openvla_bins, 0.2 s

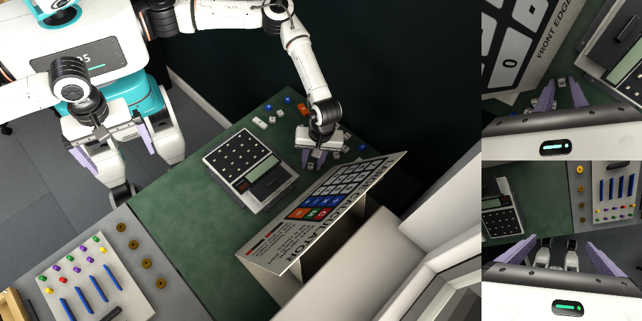R -287 -6 778, 3 52 85, -91 37 -19, 128. L 224 13 1024, 4 52 85, -99 -10 10, 35. Base. Camera 905, -3 -52 -85

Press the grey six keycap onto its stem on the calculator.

128 128 128 128 128 128 255 128 128 128 128 128 128 0 128 128 128
